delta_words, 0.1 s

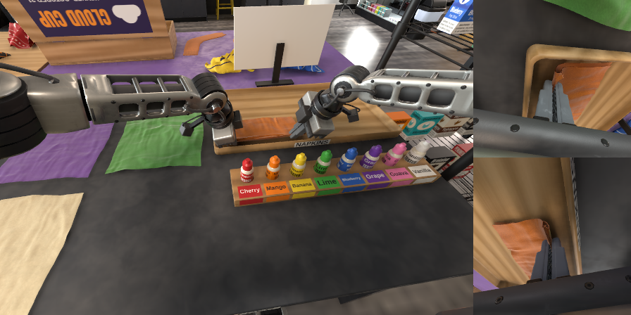R 171 399 454, -30 91 30, 12 34 -93, 3. L -12 398 429, 21 91 36, -12 -34 93, 3. Base. Head -8 48. Camera 427, 0 74 67, 100 0 0

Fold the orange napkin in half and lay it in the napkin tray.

R right 0 open 22 L right 0 open 22 B500500500 E499499
